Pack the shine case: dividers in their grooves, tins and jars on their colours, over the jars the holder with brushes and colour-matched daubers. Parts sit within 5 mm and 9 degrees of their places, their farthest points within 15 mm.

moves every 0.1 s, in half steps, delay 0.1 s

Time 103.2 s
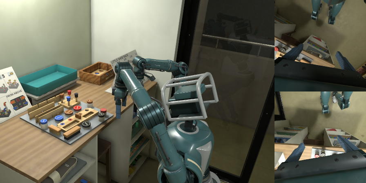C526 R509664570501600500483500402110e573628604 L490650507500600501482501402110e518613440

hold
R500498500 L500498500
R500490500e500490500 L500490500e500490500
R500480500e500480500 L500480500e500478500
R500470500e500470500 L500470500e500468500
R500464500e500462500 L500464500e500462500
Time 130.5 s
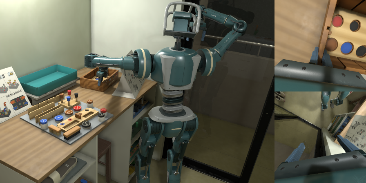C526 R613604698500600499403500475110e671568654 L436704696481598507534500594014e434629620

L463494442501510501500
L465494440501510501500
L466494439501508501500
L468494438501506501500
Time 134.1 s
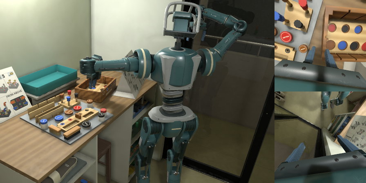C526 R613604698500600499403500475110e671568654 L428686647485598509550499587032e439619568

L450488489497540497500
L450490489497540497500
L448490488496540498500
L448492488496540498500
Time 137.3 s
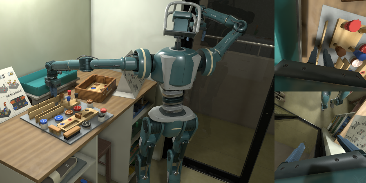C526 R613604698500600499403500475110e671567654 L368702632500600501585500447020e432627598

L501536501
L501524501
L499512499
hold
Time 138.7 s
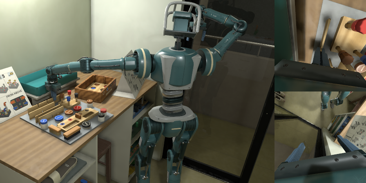C526 R613604698500600499403500475110e671567654 L368707632500600500585500447003e432630601

L500470500
L501450501
L508436509
L527430530500496500500
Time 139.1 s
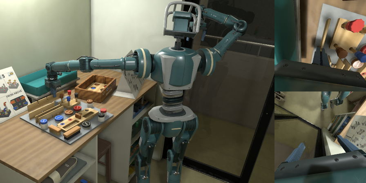C526 R613604698500600499403500475110e671567654 L368698633500600500585500447003e432626597

L547432552500494500500
L562442565500492500500
L570454574500492500500
L574466579500492500500
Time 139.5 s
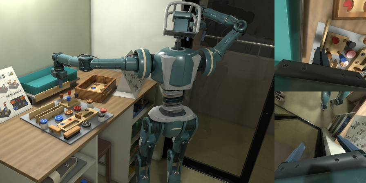C526 R613604698500600499403500475110e671567654 L381685646500600500587500452003e432623592

L573474580500492500500
L576480580500492500500
L577482581501490499500
Re499500501 L576486580501490499500e497496538
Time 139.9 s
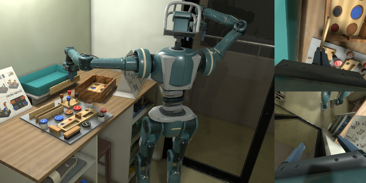C526 R613604698500600499403500475110e671567654 L397680663500600500590500457003e432623597

L576488580500490500500e498494545
L575490583500492500500
L577496581500492500500
L576500580501490499500
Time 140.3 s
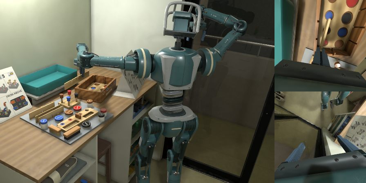C526 R613604698500600499403500475110e671567654 L413678680500600500593500463003e432622608

L576502580500490500500
L576508580500492500500
L574512579500492500500
L563518567501492499500
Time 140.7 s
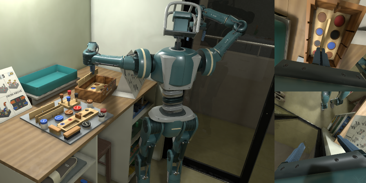C526 R613604698500600499403500475110e671567654 L429680697500600499595500470003e434624623

L550522555
L531524534501498501500
L515522516500498500500e506500516
L504512504
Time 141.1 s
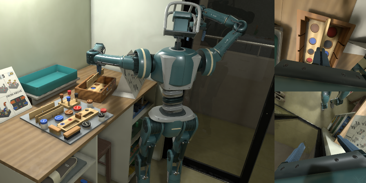C526 R613604698500600499403500475110e671568654 L436685706500600500596500473003e437625631

hold
hold
L503504500499500501500
L504508499494502503500
L504510499493502501500
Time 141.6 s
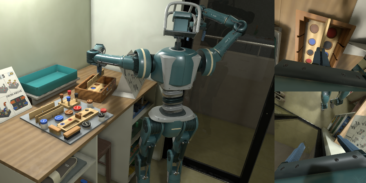C526 R613604698500600499403500475110e671568654 L437686706500600499596500473003e437625632

L503510500493500501500
L500512500
L500512500
L500512500
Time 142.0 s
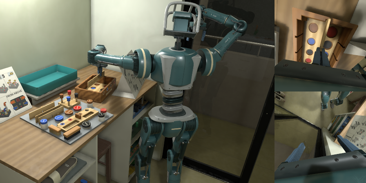C526 R613604698500600499403500475110e671568654 L437688706499600495596500472003e438626633

L501512501
L501508504
L501504504
L500502503503500500500
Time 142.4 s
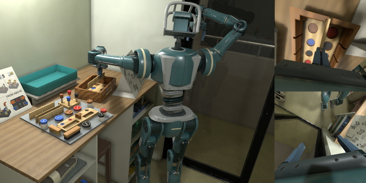C526 R613604698500600499403500475110e671568654 L437690706499600495596500472003e438627634

L500504500506500497500
L500506500507500499500
L500506500506500497500
L501510499
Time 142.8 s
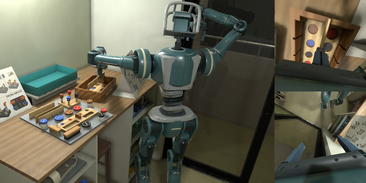C526 R613603698500600499403500475110e671568654 L437691706500600499596500472003e438627632

L501516499
L499524499
L499526499
L500518500
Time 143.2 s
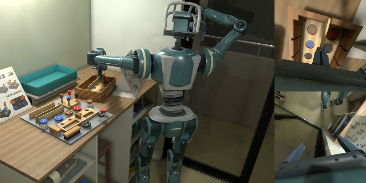C526 R613604698500600499403500475110e671568654 L437695706501600500596499472003e438629632

L501506499501500501500
hold
hold
L500508500
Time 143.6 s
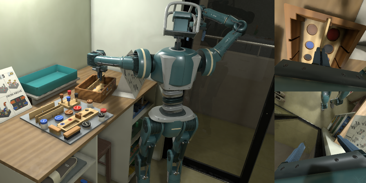C526 R613604698500600499403500475110e671568654 L437697706500600500596500472003e438629631

L500518500
L500528500
L500534500
L500536500
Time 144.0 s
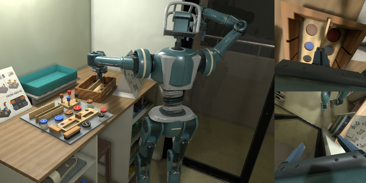C526 R613604698500600499403500475110e671568654 L437701706500600500596500472003e438631632

L500532500
L501524499
L501514499
hold
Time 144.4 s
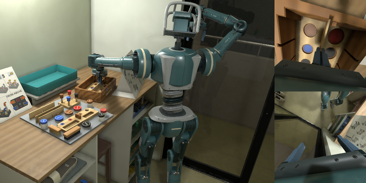C526 R613603698500600499403500475110e671568654 L437706706500600500596500472003e439633633

L500510500
hold
hold
L501510499500500500511
hold
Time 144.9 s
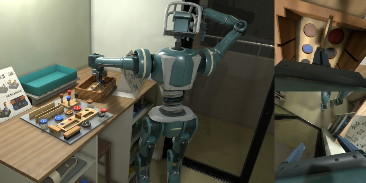C526 R613604697500600499403500475110e671568654 L437707706500600500596500472005e439633633

hold
L499500501501500499500
L500496500
L500484500
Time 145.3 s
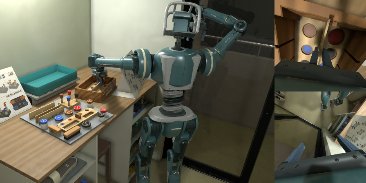C526 R613604698500600499403500475110e671568654 L437708706500600500596500472014e439634633

L500468500
L496444496
L489428485500502500500
L471430459500504500500
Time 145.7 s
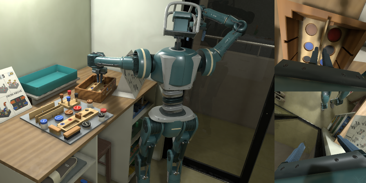C526 R613604698500600499403500475110e671568654 L436697705500600501596500472014e437630630

L454444434499506501506
L442460418499506501500
L438472414499506499500
L435482411499506499500
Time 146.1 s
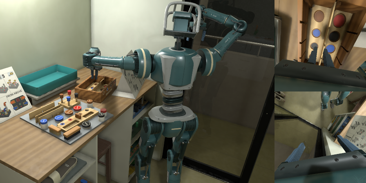C526 R613604698500600499403500475110e671568654 L425687688500600500595500468020e432625614

L436488409500508500500
L436492409500508500500
L436494409500508500500
L436496409497506500500
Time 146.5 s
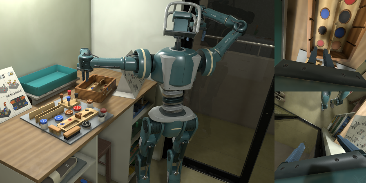C526 R613604698500600499403500475110e671568654 L411685669500600501593500462020e432623597

L435500408497506500500
L435502408500506500500
L436504409500508500500
L436506409499508501500
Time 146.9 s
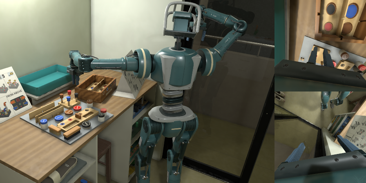C526 R613604698500600499403500475110e671568654 L398686649500600500591500458020e434621584

L435506411499508501500
L433508409500506500500
L435512408500506500500e507500475
L436514409500508500500e505504482
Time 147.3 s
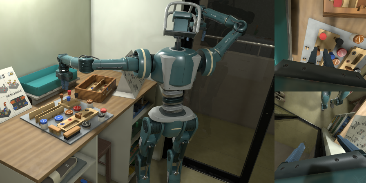C526 R613604698500600499403500475110e671568654 L384688630500600500588500453020e436620577

L438516411499508501500e502502490
L438520414499506501500e499500501
L439524415500506500500e492504512
L447528427500506500500
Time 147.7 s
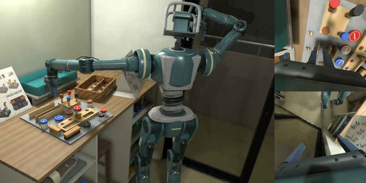C526 R613603698500600499403500475110e671568654 L370692611500600500586500449020e436621577

L459530440500506500500
L473526462
L485520481499502501500
L495512494
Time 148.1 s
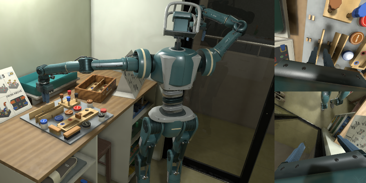C526 R613604698500600499403500475110e671568654 L364697602500600501584500446020e434623582

hold
hold
hold
L500510500
L499522499
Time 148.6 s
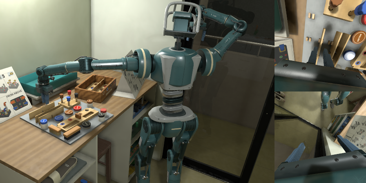C526 R613604698500600499403500475110e671568654 L364698602500600500584500446020e434623583

L500534497
L500540497500498500500
L500534500
L500522500
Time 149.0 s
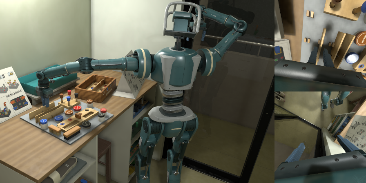C526 R613604698500600499403500475110e671568654 L364705602500600500585500447020e433625587

L500512500
hold
hold
L500498500500500500479
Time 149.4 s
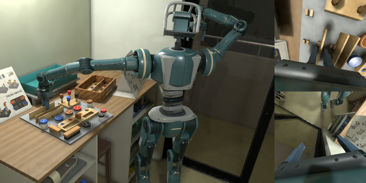C526 R613604698500600499403500475110e671568654 L364707602500600500585500447020e433625588

L500500500
hold
hold
hold
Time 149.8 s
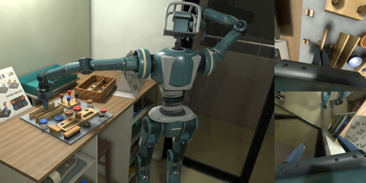C526 R613604698500600499403500475110e671568654 L364707602500600500585501447004e433625588

hold
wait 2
L500486500
L500470500
L500450500
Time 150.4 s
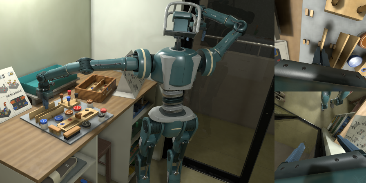C526 R613604698500600499403500475110e671568654 L364705602500600500585500447004e433624586

L503436503500502500500
L512420513500506500500
L526414528500514500500
L545426546500524500500e517492450
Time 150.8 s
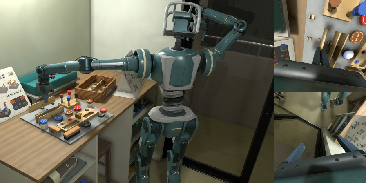C526 R613604698500600499403500475110e671568654 L366691603500600500583500444004e436621577

L562444562500532500500e513498458
L572462573499536499500e513498472
L573474574500538497500e508496485
L576484574500538497500e503500492
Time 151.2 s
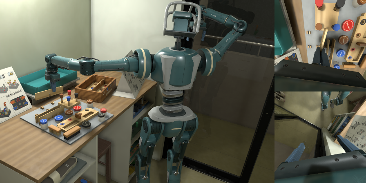C526 R613603698500600499403500475110e671567654 L379680616499600499568500426004e438620570

L576486574501538499500
L574490573501538499500
L574494573501538499500
L573498574499538499500
